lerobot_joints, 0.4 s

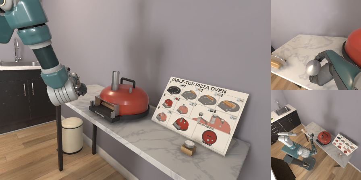R joints 19 8 -44 81 -5 -41 84, 575 103 930, 21 61 -77, 95 -32 0, 44, tips 14 15 124, 24 73 125, 6 75 125, -10 41 57, -21 41 52. Torso joints 906. Base. Camera -251 -688 1284, 89 37 -26, 40 -91 9
{"j1.pos": 19.0, "j2.pos": 7.9, "j3.pos": -43.9, "j4.pos": 80.9, "j5.pos": -4.6, "j6.pos": -41.2, "j7.pos": 83.8, "grip.pos": 46, "thumb_x.pos": 14.4, "thumb_y.pos": 15.3, "thumb_z.pos": 124.5, "index_x.pos": 23.8, "index_y.pos": 73.4, "index_z.pos": 125.4, "middle_x.pos": 6.2, "middle_y.pos": 75.0, "middle_z.pos": 125.2, "ring_x.pos": -9.6, "ring_y.pos": 41.1, "ring_z.pos": 56.9, "little_x.pos": -21.4, "little_y.pos": 40.7, "little_z.pos": 51.6, "t1.pos": 905.5, "forward.pos": 0.0, "left.pos": 0.0, "turn_left.pos": 0.0}

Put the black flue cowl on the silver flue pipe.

{"j1.pos": 18.5, "j2.pos": 8.8, "j3.pos": -43.1, "j4.pos": 83.7, "j5.pos": -4.4, "j6.pos": -43.3, "j7.pos": 83.9, "grip.pos": 29, "thumb_x.pos": 15.5, "thumb_y.pos": 34.0, "thumb_z.pos": 121.5, "index_x.pos": 22.7, "index_y.pos": 65.4, "index_z.pos": 124.4, "middle_x.pos": 6.2, "middle_y.pos": 66.0, "middle_z.pos": 123.2, "ring_x.pos": -10.1, "ring_y.pos": 43.5, "ring_z.pos": 55.7, "little_x.pos": -21.1, "little_y.pos": 40.8, "little_z.pos": 51.5, "t1.pos": 905.6, "forward.pos": 0.0, "left.pos": 0.0, "turn_left.pos": 0.0}
